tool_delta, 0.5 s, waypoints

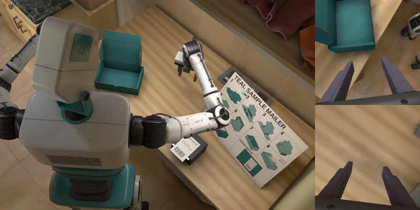R 174 1323 908, 4 99 16, 92 2 -39, 66. L -336 1309 935, 43 90 -7, -14 -1 -99, 62. Base. Camera 1430, 2 87 49, 100 -2 0

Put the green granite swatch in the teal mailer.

R505508501499500506500 L500501500500499504500 B500500500
